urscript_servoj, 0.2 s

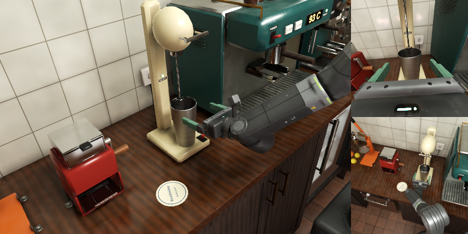R joints 49 25 102 62 -48 -45, 270 -511 198, 0 -99 -13, -100 0 0, 110. Torso joints 468. Camera 790 54 718, -49 -66 -57, -77 64 -8
servoj([0.8547, 0.4295, 1.7881, 1.0828, -0.8338, -0.7897])
rq_move(0)
set_torso([0.468])

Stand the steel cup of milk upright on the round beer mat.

servoj([0.8564, 0.4597, 1.7945, 1.0943, -0.8180, -0.7754])
